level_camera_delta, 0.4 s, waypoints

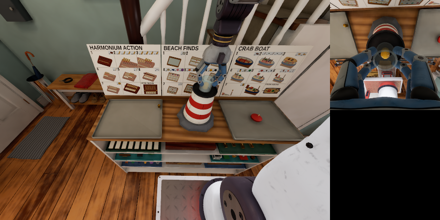R 188 289 422, -1 100 0, 100 1 -2, 37, tips 19 -26 147, 18 27 147, -18 26 146, -18 -26 146. Base. Camera 552, 0 76 66, 100 0 0

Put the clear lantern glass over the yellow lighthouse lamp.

R500507499500500500492t500501499i500498499m500498499r500502499 B500500500
